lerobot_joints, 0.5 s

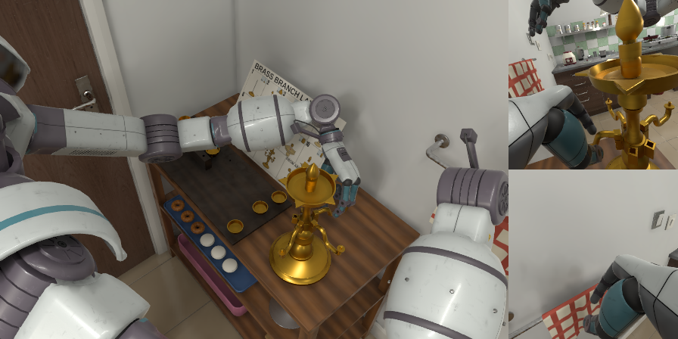R joints 56 68 -27 104 48 -69 86, 766 -504 442, 45 37 -81, 64 -76 0, 11, tips 21 36 153, 23 81 155, 8 54 92. L joints 66 1 -43 60 85 -86 -45, 678 -209 200, -39 -19 -90, 1 98 -21, 10, tips 21 -36 153, 23 -80 155, 9 -54 92. Torso joints 538. Base. Camera 61 -608 1117, 44 51 -74, 76 -65 0
{"right_j1.pos": 55.6, "right_j2.pos": 67.7, "right_j3.pos": -26.6, "right_j4.pos": 103.6, "right_j5.pos": 48.4, "right_j6.pos": -69.3, "right_j7.pos": 86.3, "right_grip.pos": 9, "right_thumb_x.pos": 21.4, "right_thumb_y.pos": 36.1, "right_thumb_z.pos": 153.0, "right_index_x.pos": 23.1, "right_index_y.pos": 80.7, "right_index_z.pos": 154.6, "right_middle_x.pos": 8.4, "right_middle_y.pos": 54.2, "right_middle_z.pos": 92.5, "left_j1.pos": 65.8, "left_j2.pos": 0.5, "left_j3.pos": -43.3, "left_j4.pos": 59.9, "left_j5.pos": 85.4, "left_j6.pos": -85.8, "left_j7.pos": -45.1, "left_grip.pos": 9, "left_thumb_x.pos": 21.4, "left_thumb_y.pos": -36.2, "left_thumb_z.pos": 153.4, "left_index_x.pos": 23.4, "left_index_y.pos": -79.8, "left_index_z.pos": 155.2, "left_middle_x.pos": 8.9, "left_middle_y.pos": -54.3, "left_middle_z.pos": 92.2, "t1.pos": 537.6, "forward.pos": 0.0, "left.pos": 0.0, "turn_left.pos": 0.0}

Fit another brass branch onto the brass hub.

{"right_j1.pos": 55.6, "right_j2.pos": 67.7, "right_j3.pos": -26.6, "right_j4.pos": 103.7, "right_j5.pos": 48.4, "right_j6.pos": -69.4, "right_j7.pos": 86.3, "right_grip.pos": 9, "right_thumb_x.pos": 21.6, "right_thumb_y.pos": 36.2, "right_thumb_z.pos": 153.0, "right_index_x.pos": 23.1, "right_index_y.pos": 80.9, "right_index_z.pos": 154.7, "right_middle_x.pos": 8.8, "right_middle_y.pos": 54.1, "right_middle_z.pos": 91.8, "left_j1.pos": 62.9, "left_j2.pos": 5.0, "left_j3.pos": -41.0, "left_j4.pos": 67.3, "left_j5.pos": 82.1, "left_j6.pos": -80.5, "left_j7.pos": -34.1, "left_grip.pos": 9, "left_thumb_x.pos": 21.2, "left_thumb_y.pos": -36.4, "left_thumb_z.pos": 153.4, "left_index_x.pos": 22.9, "left_index_y.pos": -79.4, "left_index_z.pos": 155.2, "left_middle_x.pos": 8.8, "left_middle_y.pos": -54.5, "left_middle_z.pos": 92.6, "t1.pos": 537.7, "forward.pos": 0.1, "left.pos": 0.0, "turn_left.pos": 0.0}
